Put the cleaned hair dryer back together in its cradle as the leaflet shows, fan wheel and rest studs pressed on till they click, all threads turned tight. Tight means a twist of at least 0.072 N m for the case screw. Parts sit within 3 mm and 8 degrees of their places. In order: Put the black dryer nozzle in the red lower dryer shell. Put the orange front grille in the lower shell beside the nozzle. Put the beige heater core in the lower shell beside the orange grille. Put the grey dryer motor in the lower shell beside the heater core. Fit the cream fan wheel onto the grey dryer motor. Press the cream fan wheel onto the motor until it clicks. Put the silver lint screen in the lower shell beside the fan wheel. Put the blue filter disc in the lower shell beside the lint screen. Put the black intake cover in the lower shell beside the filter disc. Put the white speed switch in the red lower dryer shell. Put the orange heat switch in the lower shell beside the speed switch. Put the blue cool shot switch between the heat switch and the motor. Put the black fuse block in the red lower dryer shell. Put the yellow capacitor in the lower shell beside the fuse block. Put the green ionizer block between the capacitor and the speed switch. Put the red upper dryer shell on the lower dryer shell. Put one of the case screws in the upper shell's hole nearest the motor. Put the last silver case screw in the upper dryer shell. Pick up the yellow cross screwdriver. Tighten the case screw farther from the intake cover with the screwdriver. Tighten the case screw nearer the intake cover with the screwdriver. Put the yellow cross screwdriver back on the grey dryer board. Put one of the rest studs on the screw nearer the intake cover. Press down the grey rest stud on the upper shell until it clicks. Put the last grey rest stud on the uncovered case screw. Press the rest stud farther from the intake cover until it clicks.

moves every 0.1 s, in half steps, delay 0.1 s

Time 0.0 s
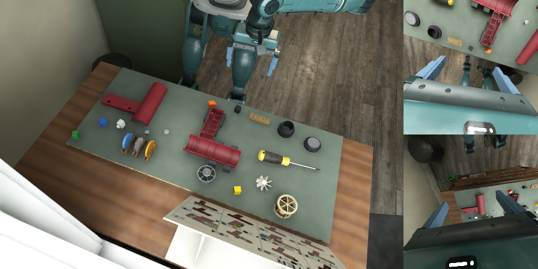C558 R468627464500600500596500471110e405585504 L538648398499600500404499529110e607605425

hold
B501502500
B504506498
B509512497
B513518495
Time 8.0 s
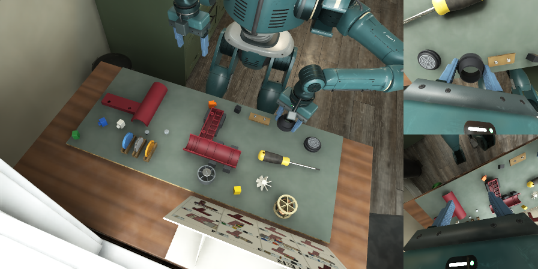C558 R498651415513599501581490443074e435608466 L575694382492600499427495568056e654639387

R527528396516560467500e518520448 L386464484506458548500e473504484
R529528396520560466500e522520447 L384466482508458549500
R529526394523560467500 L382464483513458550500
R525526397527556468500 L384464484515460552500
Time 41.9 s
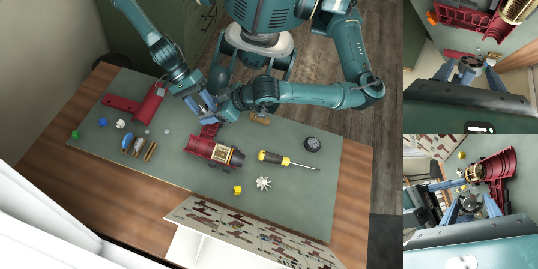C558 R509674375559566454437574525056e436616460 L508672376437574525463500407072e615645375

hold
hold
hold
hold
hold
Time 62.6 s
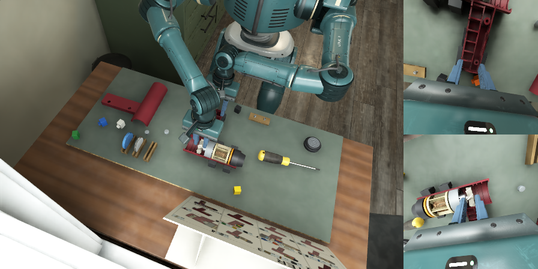C558 R504696360497600499408498539020e472618423 L518699395492598480407499536036e591639377

hold
R498502499
hold
hold
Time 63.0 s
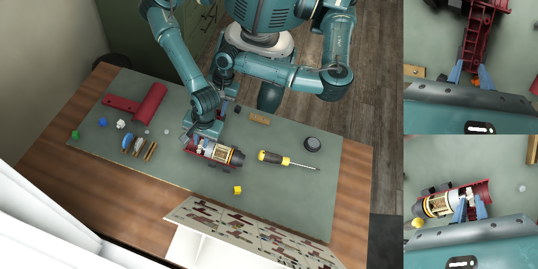C558 R504696360497600499408498539020e472618423 L518699395492598480407499536036e591639377

R498494499
R498480499501500498480
R490476501498498490500
R478486504493496481500
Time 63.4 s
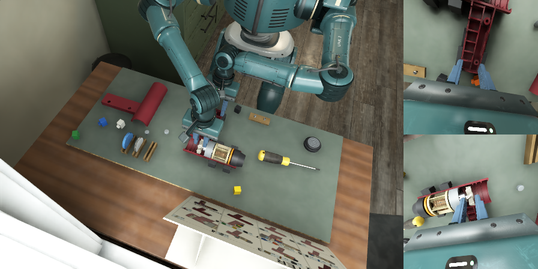C558 R504694360498600499408498539018e472617424 L518699395492598480407499536036e591639377

R473496507492496477500
R477500508493498479500
R484500504494498485500
R492502500
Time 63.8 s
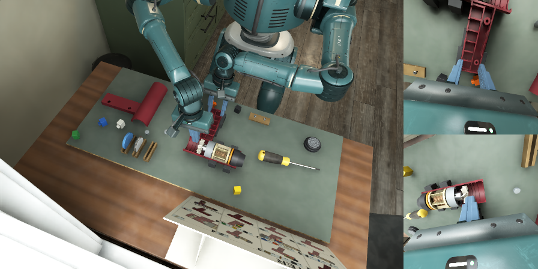C558 R500692362511599494408513537000e461617430 L518699395492598480407499536036e591639377

R500512498
R500528498
R499542496
R501548496
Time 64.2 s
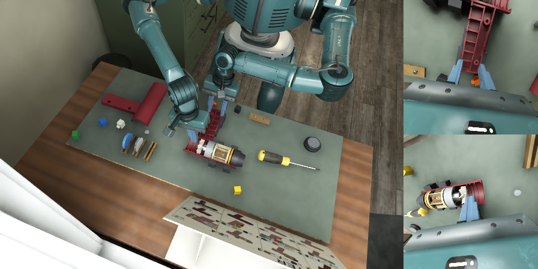C558 R499694362514599492408516536000e459619431 L518699395492598480407499536036e591639377

R507538494
R515522494
R518510491
R522508490
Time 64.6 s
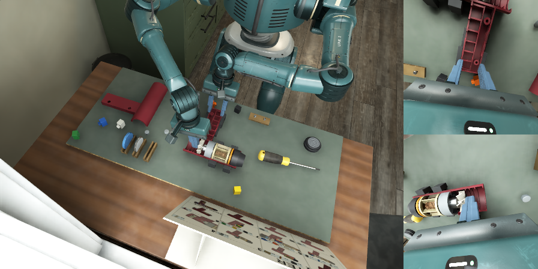C558 R501701361514599493408516536000e461623429 L518699395492598480407499536036e591639377

R526510489
R534512487
R539514484
R547516482
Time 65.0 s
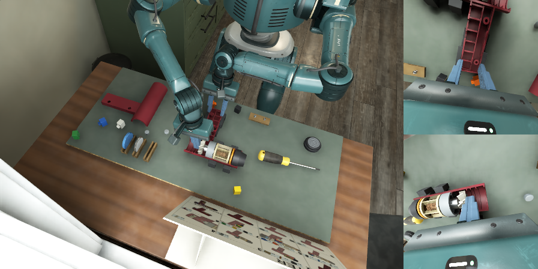C558 R502701361512599493408514537000e463623427 L518699395492598480406500535036e591639377

R547518482
hold
R540516486
R530514488
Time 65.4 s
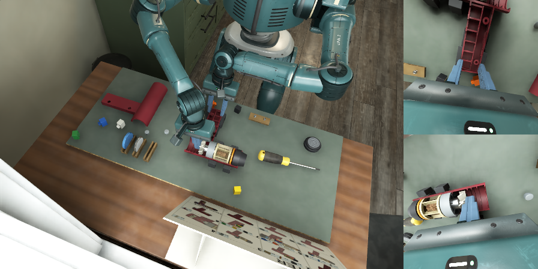C558 R502701360510599495408511537000e465623426 L518699395492597479406500535036e591639377

R517510494
R504508499
R492504502
R485502506
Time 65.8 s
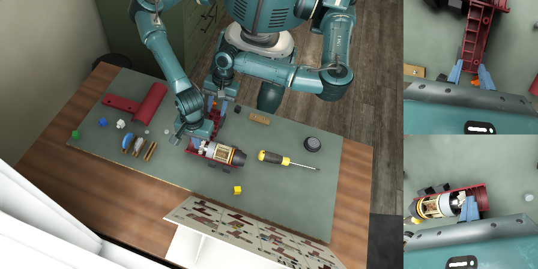C558 R502701361512599494408514536000e463623427 L518699395492598480407499536036e591639377

R483500506
hold
hold
hold
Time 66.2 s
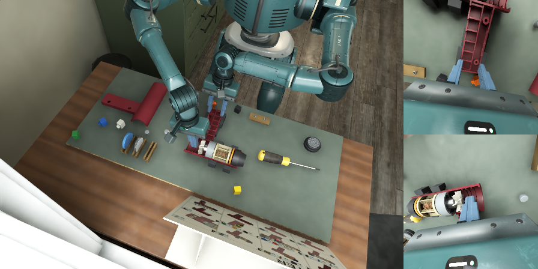C558 R499701362514599493408516536000e460623430 L518699395492598480407499536036e591639377

hold
R500488498 L504514499
R499470496 L502494500501498498500
R500450498e500466508 L502468500502496500500
R496440501500504500540 L505442497500496502535
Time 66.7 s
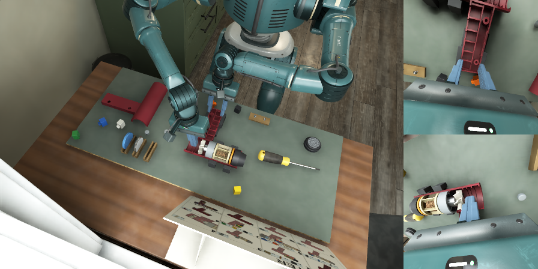C558 R499698362514599493408516536000e459621430 L518699395493598481407500536036e591639377

R480446501504520501540 L529440491502500500500
R456462499509540502540 L557454481503504497500
R437478497511560501540 L590480471505506497500
R427492498513572503540 L610500464507508496500
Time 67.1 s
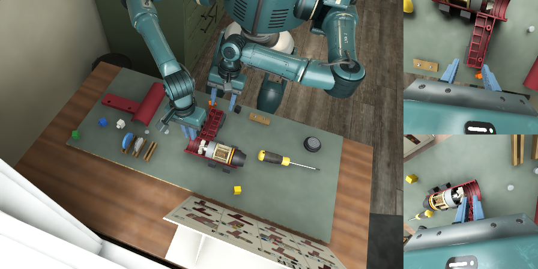C558 R496688362513599493412515545011e459614433 L522688394493598482406500535052e598633375

R421498499514576505540 L620512461509508496500
R419498498512578505537 L622514461509510494500
R419498500510576506500 L621514463507510494500
R419498500508576506500 L621512463507508496500e625498536
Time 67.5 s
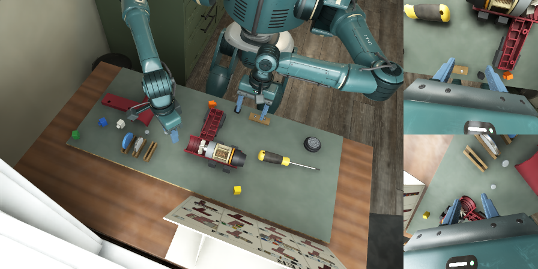C558 R478685361507600496453507588052e456613435 L548688385495599488409500541071e624634375

R419498498508578506500 L622512461509508496500
R423496497506576507500e492512502 L620512461509508496500
R428500500504570507500e492512502 L621514463507508494500
R438504499503560505500e494516500 L621512463507510494500
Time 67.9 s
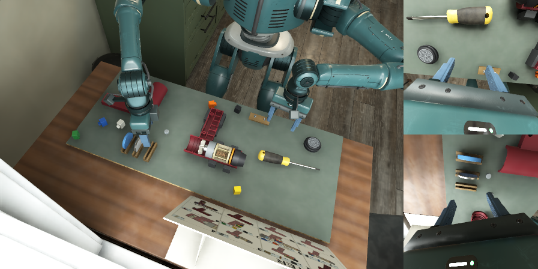C558 R462684361502600498507502600071e455613436 L573691377496600494412500547071e650634385

R463514499503538503500e495524497 L611512465507508496500
R484526500500516502500 L597514469507506496500
R494522501500504502500 L561524480505506497500
L529528491
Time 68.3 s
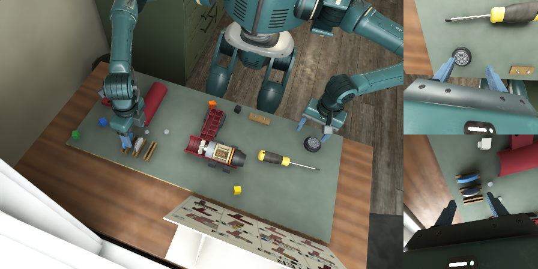C558 R453687361499600499536501593071e454617436 L597693370499600499415499552071e667634398

R500502498 L508522498
hold
L500502500
hold
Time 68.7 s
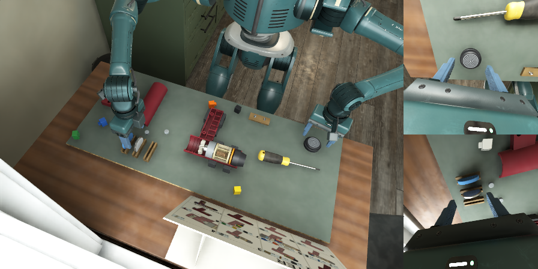C558 R452688361498600499537501593071e454618435 L600697368499600500415499553071e669635399

hold
hold
hold
R502498501
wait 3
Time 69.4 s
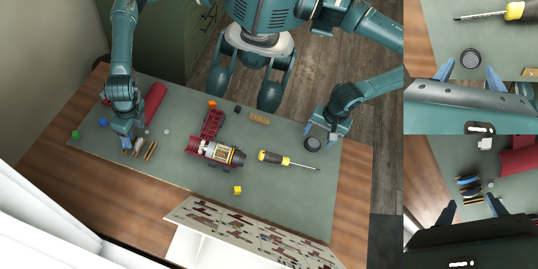C558 R453688362498600499536501593071e454617436 L600697368499600500415500553071e669635399

R500516502
R500530502
R500544502
R500546500
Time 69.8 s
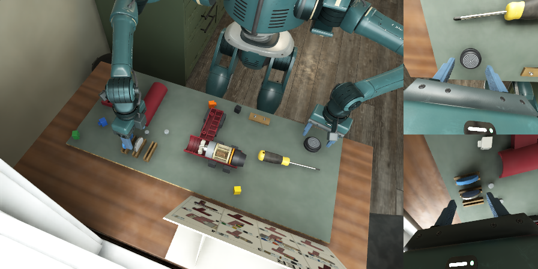C558 R453690362498600499536501593071e453619436 L600697368499600500415500553071e669635399

R502546500
R500536500
R500520500
hold
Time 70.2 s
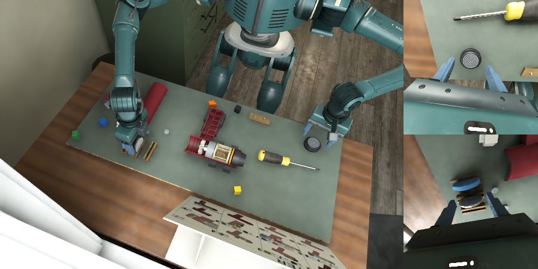C558 R453700362498600499536501593071e453623434 L600697368499600500415500553071e669635399

hold
R500500500500500500483
hold
hold
hold
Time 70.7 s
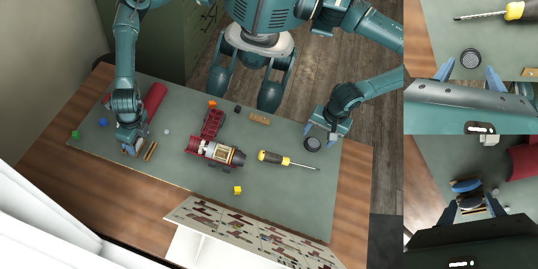C558 R453700362498600499536501593061e454624434 L600697368499600500415500553071e669635399

R500502502500500500495
hold
hold
R500486502
R504468501
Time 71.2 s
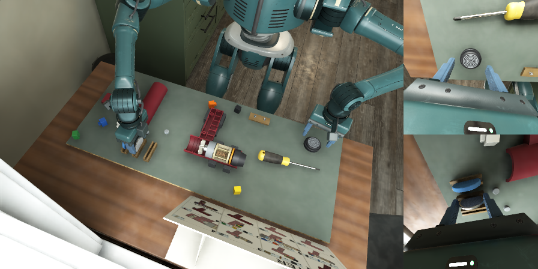C558 R453700362498600499536502593056e453624434 L600697368499600500415500553071e669635399

R522450498
R545446499
R579456501
R603472500500498500500
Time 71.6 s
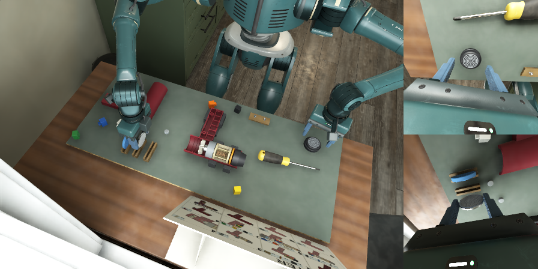C558 R457692362498600499536502593056e454618435 L600697368500600500415500553071e669635399

R618482501
R616484501501498498500
R614484502501498498500
R609488499
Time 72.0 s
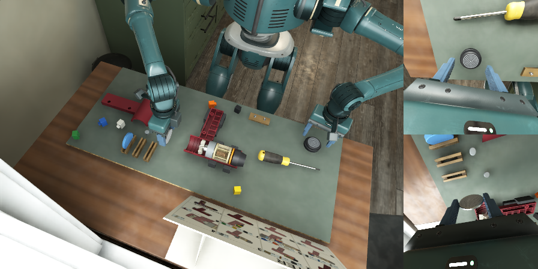C558 R481687362498600499535501594056e460613432 L600697368500600500415500553071e669635399

R582514500500498500500e540494477
R551540499
R523548500
R506540500
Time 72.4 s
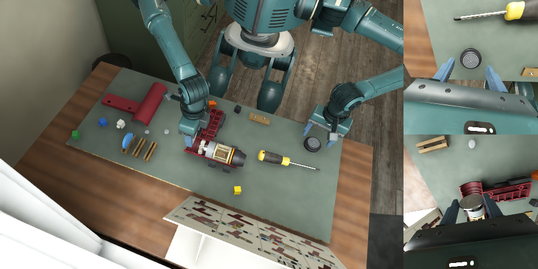C558 R498689362498600499534501594056e468612427 L600697368499600500415500553071e669635399

R500522500
hold
hold
hold
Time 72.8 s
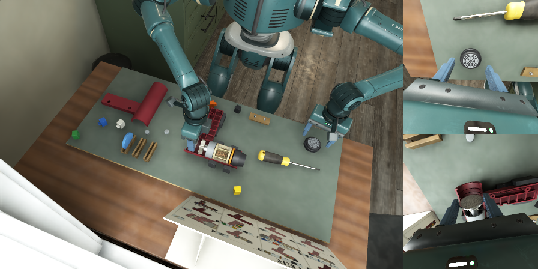C558 R499695362499600499534501594056e468615426 L600697368499600500415500553071e669635399

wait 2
R501500498498500499500
R503502497497502497500
R502508500
R500518500
R500524500
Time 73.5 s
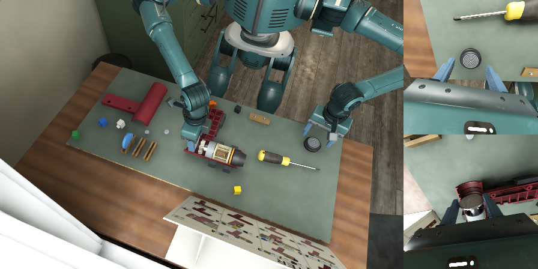C558 R500695361500600498535502594056e468615426 L600697368499600500415500553071e669635399

R502522500
R500514500
hold
hold
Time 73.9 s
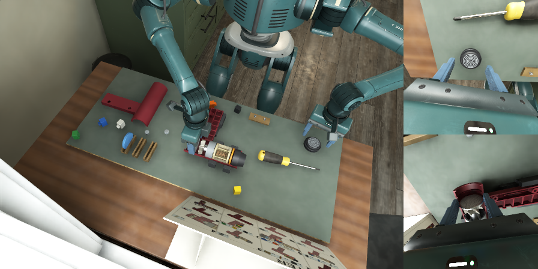C558 R500700361500600498535502594056e468617425 L600697368499600500415500553071e669635399

hold
hold
R500500500500500500512
hold
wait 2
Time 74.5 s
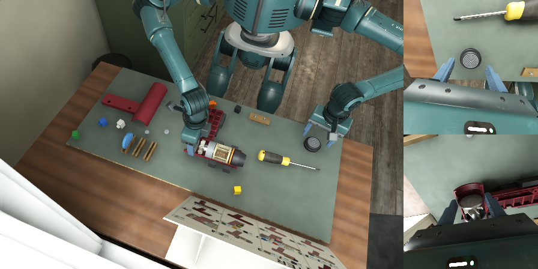C558 R500700361500600498535502594068e468617425 L600697368499600500415500553071e669635399

hold
hold
R500482500
R496464501
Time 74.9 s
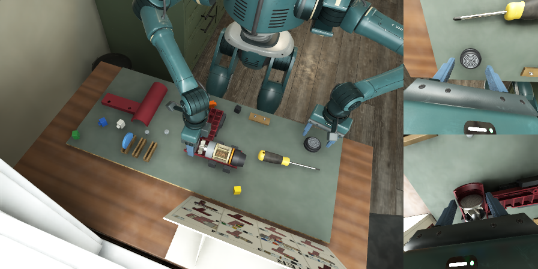C558 R500699361500600498535502594068e468617425 L600697368499600500415500553071e669635399

R478448502
R453444504500500500503
R417456505
R392478507
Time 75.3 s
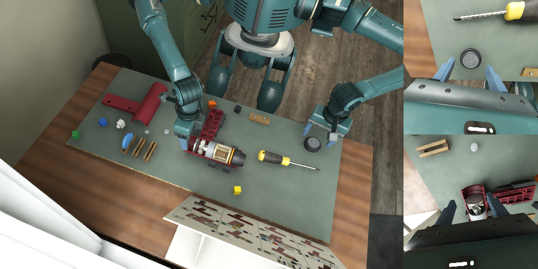C558 R493689362500600498535502594071e465613429 L600697368499600500415500553071e669635399

R378490508502502501500
R376490509
R378490508
R378490508500502502500
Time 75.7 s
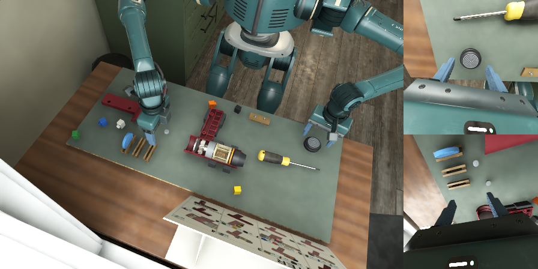C558 R471686363500600499536501593071e455613436 L600697368499600500415500553071e669635399

R386492506
R404496506
R439510503
R471524501
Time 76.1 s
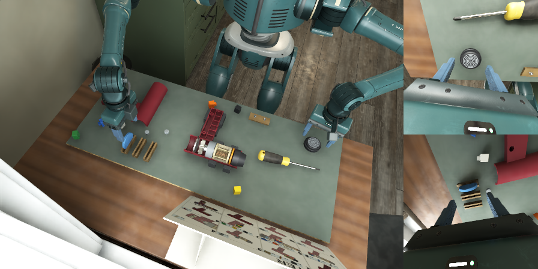C558 R445684365499600499537501593071e449616440 L600697368499600500415500553071e669635399

R494520500
hold
R500500500
hold
hold
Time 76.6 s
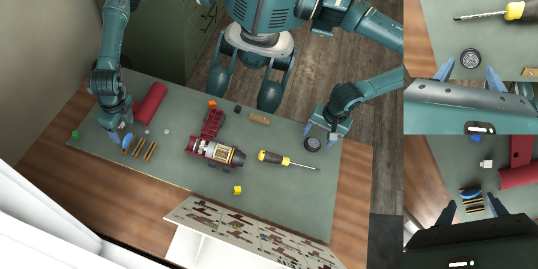C558 R443688366499600499536501593071e449618440 L600697368499600500415500553071e669635399

hold
R500514498
R500530498500500502500
R500544498
R500548500
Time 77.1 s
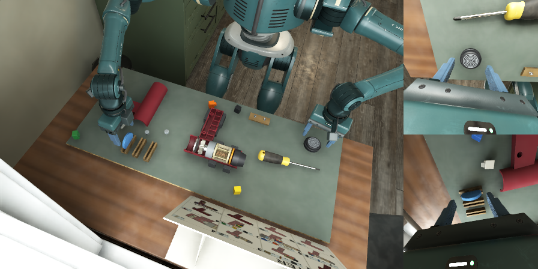C558 R443692365498600499536501593071e449620439 L600697368499600500415500553071e669635399

R500544500
R500536500
R500520500
hold
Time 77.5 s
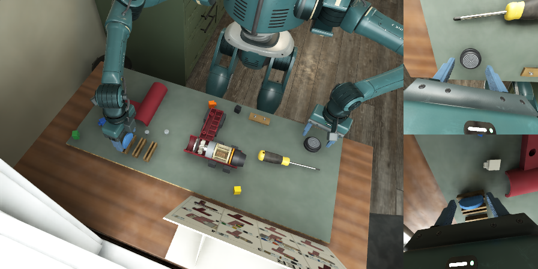C558 R443700365498600500536501593071e450625438 L600697368499600500415500553071e669635399

hold
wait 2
R500500500500500500483
hold
hold
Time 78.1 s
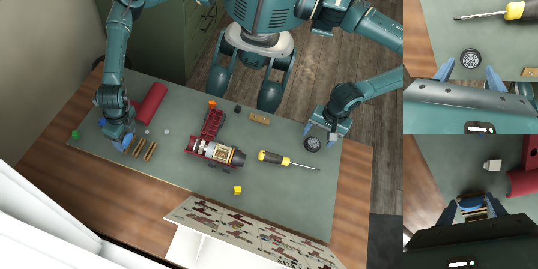C558 R443701365498600499536501593064e449625438 L600697368499600500415500553071e669635399

hold
R500500500500500500495
hold
hold
R500484500
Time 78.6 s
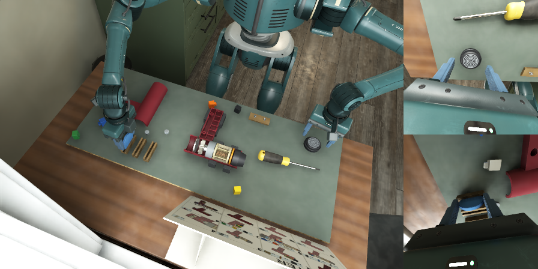C558 R443701365498600499536501593056e449625438 L600697368499600500415500553071e669635399

R504468499
R520450499e503464505
R543446499
R576454497
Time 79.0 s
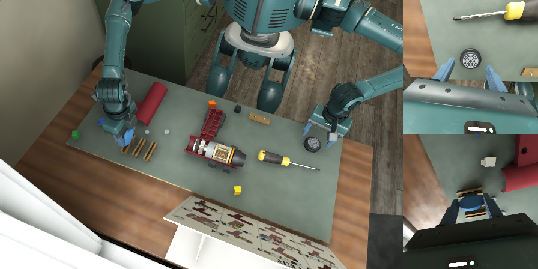C558 R446693365498600499536502593056e450621439 L600697368500600500415500553071e669635399

R602470495500498500500
R612480494
R616480495
R616480495
